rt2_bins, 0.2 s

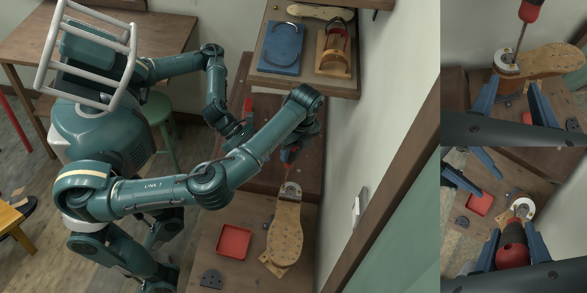R 548 -55 375, -4 3 -100, 87 49 -2, 32. L 479 -11 281, 67 -47 -57, -56 -83 1, 41. Base. Camera 367 -731 1186, -1 65 -76, 100 2 0

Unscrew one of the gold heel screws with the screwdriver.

0 129 128 128 127 128 38 255 128 128 128 128 128 128 159 128 128 128
